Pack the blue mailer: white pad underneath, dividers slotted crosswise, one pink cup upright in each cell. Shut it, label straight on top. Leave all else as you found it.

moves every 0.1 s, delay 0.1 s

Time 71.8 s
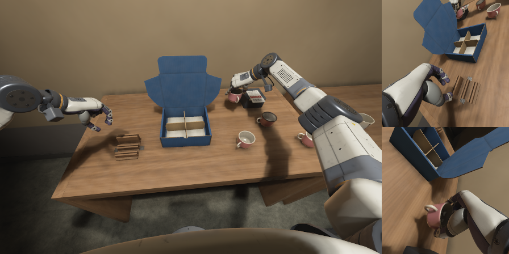C549 R558616408502594535400500506052t515501625i516591628m506545563r489543556l478542551e595570314 L416597334500600500444500417026t515473625i524433625m507432625r490460566l479461560e360567247

R499493466500515500500
R497492467501515500500
R495494470500513501500
R496494470500513501500e526491477
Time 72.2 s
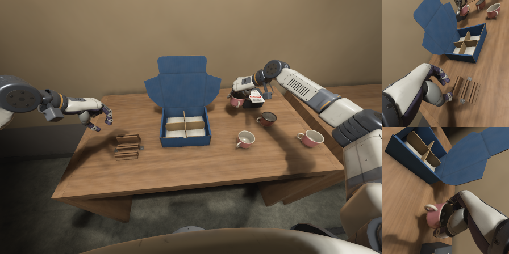C549 R558614395510593535403500526052t516501625i515591628m506545563r489543556l478542551e612570302 L416597334500600500444500417026t515473625i524433625m507432625r490460566l479461560e360567247

R492494472500513501500t499514501
R486494475500512501500
R481495478500511501500
R479496479500511500500
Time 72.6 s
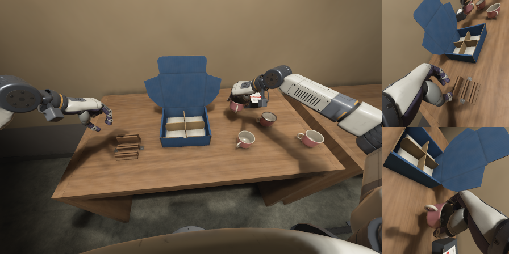C549 R553612385515593533409499542052t515501625i515591628m506545563r489543556l478542551e618567296 L416597334500600500444500417026t515473625i524433625m507432625r490460566l479461560e360567247

R471496480499511500500
R457496483499510500500
R444497487499510500500
R439499490500509500500e468506530
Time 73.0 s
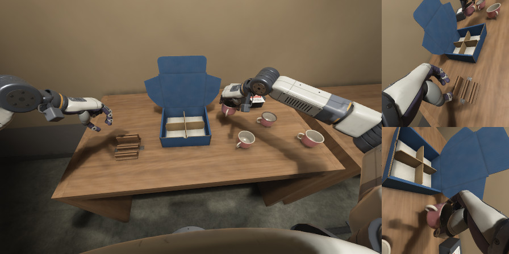C549 R537611378520593530416500555052t515501625i515591628m506545563r489543556l478542551e613568301 L416597334500600500444500417026t515473625i524433625m507432625r490460566l479461560e360567247

R439499493500507500500e463506531
R439499494500507500500e458506531
R444502503500506500500e455507529
R454507518500504500500e455506525
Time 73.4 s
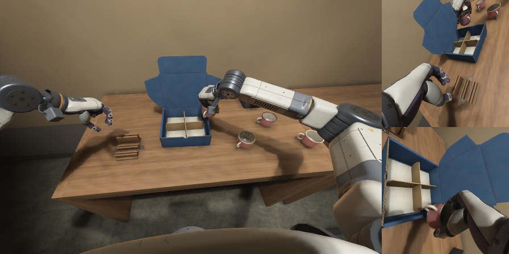C549 R513611376523593528422500563052t515501625i515591628m506545563r489543556l478542551e597571313 L416597334500600500444500417026t515473625i524433625m507432625r490460566l479461560e360567247

R467509526e463506518
R481507523e475503511
R492504514e488501505
hold
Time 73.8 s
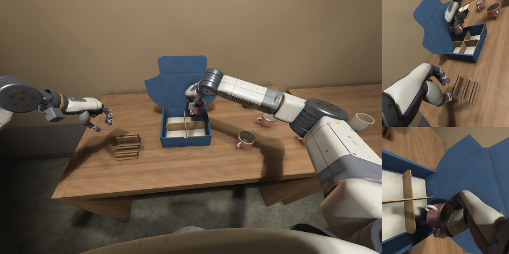C549 R504614384523593527423501564052t515501625i515591628m506545563r489543556l478542551e585572318 L416597334500600500444500417026t515473625i524433625m507432625r490460566l479461560e360567247

R499500501
hold
hold
R499508497500501500500
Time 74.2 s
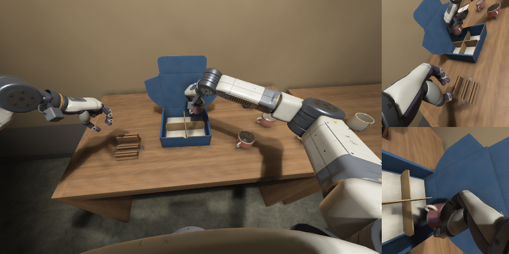C549 R503614385523593527423500564052t515501625i515591628m506545563r489543556l478542551e585572319 L416597334500600500444500417026t515473625i524433625m507432625r490460566l479461560e360567247

R498517495t499514501i501496501
R498530496
R499536499
R500538500t500511501
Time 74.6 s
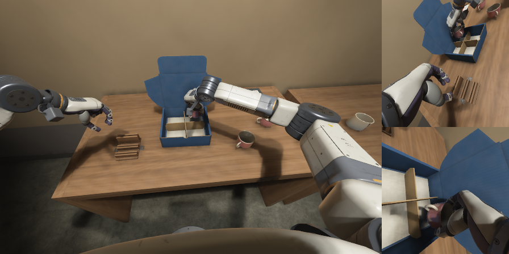C549 R503625383523593527424500565051t514503626i516593627m506545563r489543556l478542551e584577317 L416597334500600500444500417026t515473625i524433625m507432625r490460566l479461560e360567247

R500532500
R500524500
R500516499e499506498
R500508499e500501500
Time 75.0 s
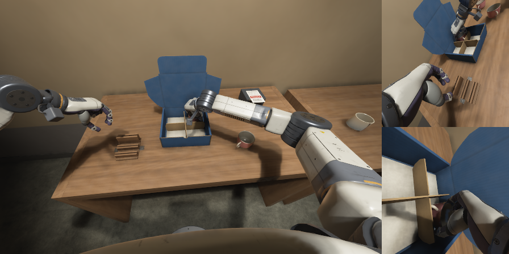C549 R503635383523593527424500565051t514503626i516593627m506545563r489543556l478542551e583582316 L416597334500600500444500417026t515473625i524433625m507432625r490460566l479461560e360567247

hold
hold
Rt501510500
hold
hold
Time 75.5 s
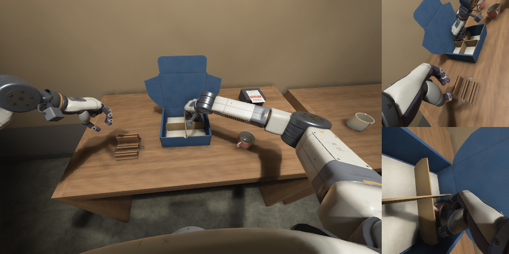C549 R503635383523593527424500565050t514503626i516593627m506545563r489543556l478542551e583582316 L416597334500600500444500417026t515473625i524433625m507432625r490460566l479461560e360567247

hold
R501497500t502509501i499493501
R501490501
R500478501
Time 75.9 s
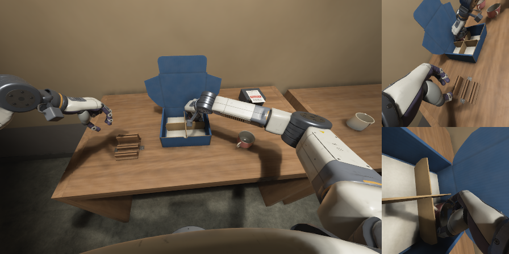C549 R503634383523593527424500565051t515503626i515592627m506545563r489543556l478542551e583581316 L416597334500600500444500417026t515473625i524433625m507432625r490460566l479461560e360567247

R500468500
R509465494500500501500t499511500
R524471487498500502500
R539480480496499503500
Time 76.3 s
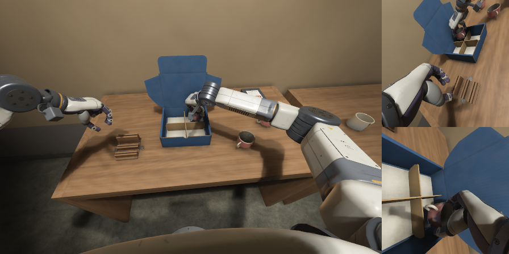C549 R507622381522594526424500564050t515503626i515592627m506545563r489543556l478542551e589576315 L416597334500600500444500417026t515473625i524433625m507432625r490460566l479461560e360567247

R549492474495499504500e549489474
R554499470494499504500
R555501470494499505500
R555502470494499505500
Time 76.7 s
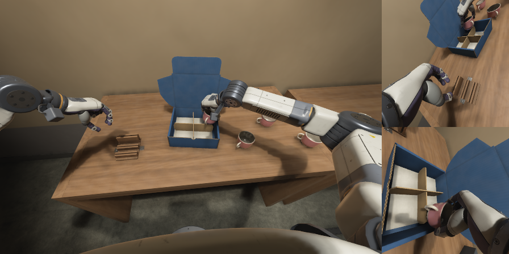C549 R527620370516597520423500563050t515504625i515592627m506545563r489543556l478542551e609573303 L416597334500600500444500417026t515473625i524433625m507432625r490460566l479461560e360567247

R554502470494499504500
R556502470494499504500
R556502470494499504500
R553504472494499504500
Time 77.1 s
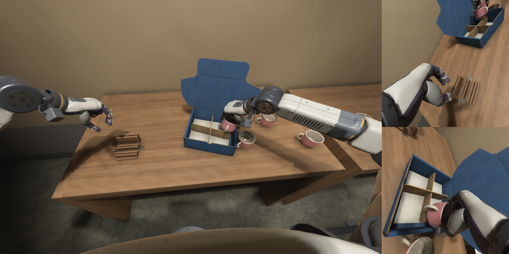C549 R549621358510599513422499562050t515504625i515593627m506545563r489543556l478542551e626567284 L416597334500600500444500417026t515473625i524433625m507432625r490460566l479461560e360567247

R549507474494499504500
R535511481496499503500
R518516490
R505515498499500500500
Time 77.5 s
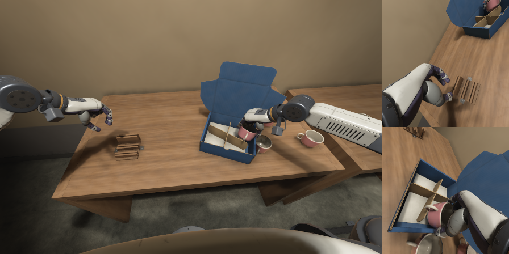C549 R564625350505600508421500561050t515504625i515593627m506545563r489543556l478542551e633563271 L416597334500600500444500417026t515473625i524433625m507432625r490460566l479461560e360567247

R500508501
hold
hold
hold
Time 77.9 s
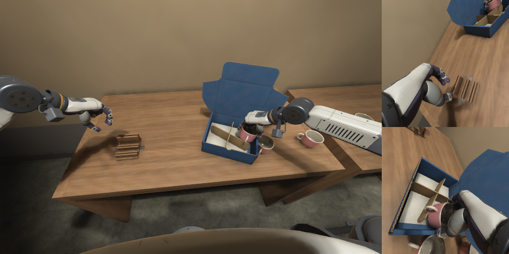C549 R564626350506600507421501561051t513503625i515592627m506545563r489543556l478542551e633563272 L416597335500600500444500417026t515473625i524433625m507432625r490460566l479461560e360567247

R501499501 L508501502500503500500t500507500i500493500m500493500
R501492500t503511501 L517503504500506500500
R500482501 L532506508500511500500
R500473500 L544509511500516500500
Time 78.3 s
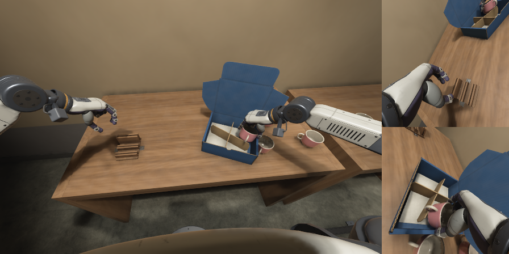C549 R564623349506600507421501561050t515503626i515592627m506545563r489543556l478542551e633562271 L423599336500600500438500422039t515480625i524426625m507426625r490460566l479461560e362570252

R499468500502500499500 L555511513500520500500
R500468499505500496500t499510500 L560512514500522500500
R501473497511500492500 L563512514500522500500
R502480495515500489500 L563512514500523500500
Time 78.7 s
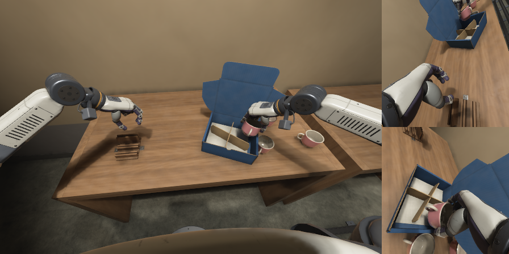C549 R564611349511598514421500561050t515503625i515592627m506545563r489543556l478542551e634559268 L446603341500600500418500443040t515480625i524426625m507426625r490460566l479461560e373578271

R501487495513500490500 L563511514500523500500
R500492497509500493500 L562512514500522500500e544509544
R500496499505500496500 L562512515501522499500e546506541
L562513515501522499500
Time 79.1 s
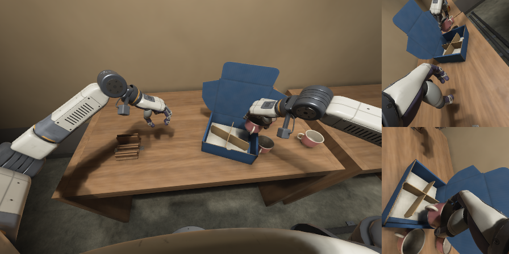C549 R565607348522593528421500561050t515503625i515592627m506545563r489543556l478542551e635558266 L471608348500600500404500472040t515480625i524426625m507426625r490460566l479461560e391583290

L563512514500523500500
L563512514500523500500
L562512514501522500500
L561512514501522500500
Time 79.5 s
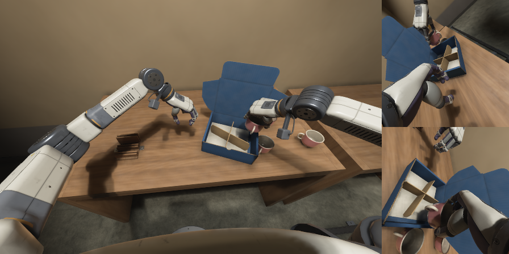C549 R565607348522593529421500561050t515503625i515592627m506545563r489543556l478542551e635558266 L497613354500600500400500504040t515480625i524426625m507426625r490460566l479461560e415583304

L557512513501521499500
L551514511500518499500
L531517507500511500500
L513518503e517496502
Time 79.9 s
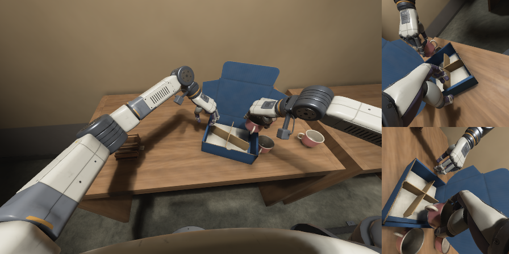C549 R565607348522593528421500561050t515503625i515592627m506545563r489543556l478542551e635558266 L517619358500600499404500529040t515480625i524426625m507425625r490460566l479461560e440580310

L500512501
hold
hold
L501500500
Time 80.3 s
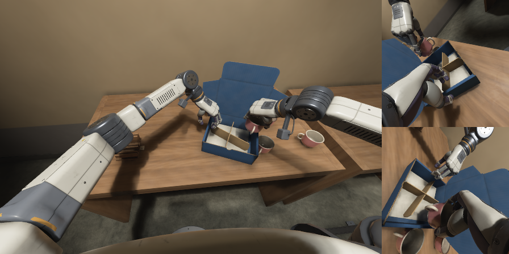C549 R565607348522593528421500561050t515503625i515592627m506545563r489543556l478542551e636558266 L517622358500600500404500529040t515480625i524426625m507425625r490460566l479461560e441580310

R501500500
hold
L500501500
L501505500500501500500
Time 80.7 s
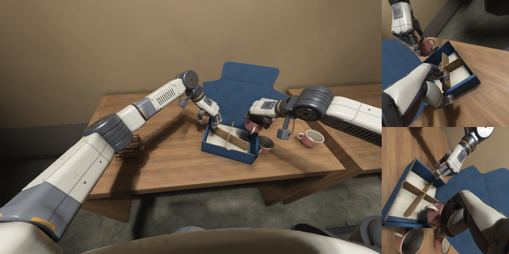C549 R565607348522593528421500561050t515503625i515592627m506545563r489543556l478542551e635558266 L517622358500600500404500529040t515480625i524426625m507425625r490460566l479461560e441580310

L502511501e503499500
L502519501e502499500
L501523501e501500500
L501522500e501502499
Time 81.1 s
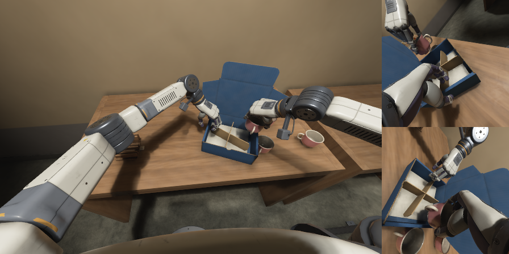C549 R565607348522593528421500561050t515503625i515592627m506545563r489543556l478542551e635558266 L518629359500600500405500530040t515480625i524426625m507425625r490460566l479461560e442580310

L500516500e501501500
L500509500
hold
hold
